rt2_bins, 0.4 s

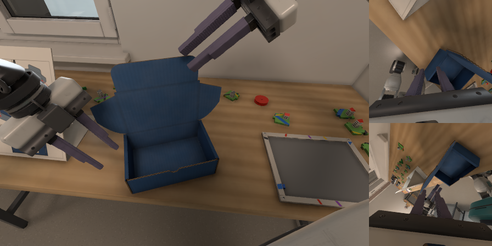R 447 -162 288, 21 73 -65, -91 -10 -40, 30. L 423 54 110, -5 -34 -94, 58 -77 25, 40. Base. Camera 145 -30 441, 65 -26 -71, -37 -93 0

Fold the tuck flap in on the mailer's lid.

0 166 112 143 133 178 104 195 137 136 130 108 161 169 174 128 128 128
